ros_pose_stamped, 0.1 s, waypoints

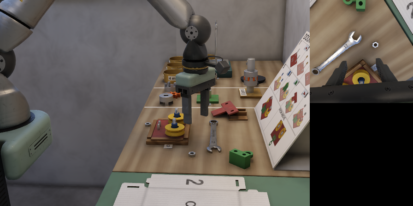R 145 -492 96, 0 0 -100, -82 57 0, 62. Camera -811 -531 459, 94 14 -32, 14 -99 -4
pose: {position: {x: 0.1452, y: -0.4922, z: 0.0959}, orientation: {x: 0.463, y: -0.886, z: -0.001, w: 0.001}}
gripper: {position: 0.0625}

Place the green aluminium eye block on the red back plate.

pose: {position: {x: 0.1128, y: -0.5313, z: 0.0932}, orientation: {x: 0.180, y: -0.984, z: -0.001, w: 0.000}}
